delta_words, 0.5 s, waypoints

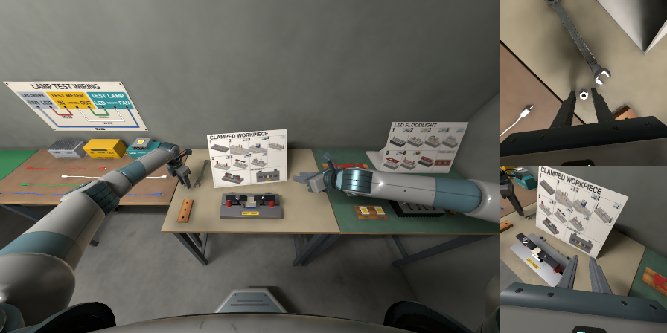R 211 565 444, -36 70 61, 86 0 50, 28. L -367 776 556, 0 100 0, 84 0 -54, 39. Base. Head 0 48. Camera 793, 0 75 67, 100 0 0

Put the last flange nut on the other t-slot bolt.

R right 0 L right 1 up 4 near 1 tipaway 0 close 39 B500500500
